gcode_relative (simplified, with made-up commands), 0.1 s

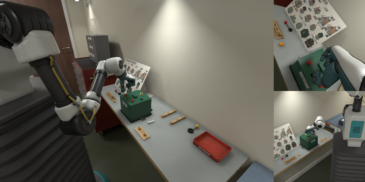R 400 -289 977, 3 -2 -100, 99 -14 3, 17, tips 18 25 107, 17 69 107, 7 43 74, -10 40 64, -22 40 58. Base. Camera -262 -600 1333, 84 31 -44, 33 -94 -3

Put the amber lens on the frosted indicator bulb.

G91 G1 X9.9 Y16.3 Z-0.7 A0.2 B0.5 C6.0 S17.0
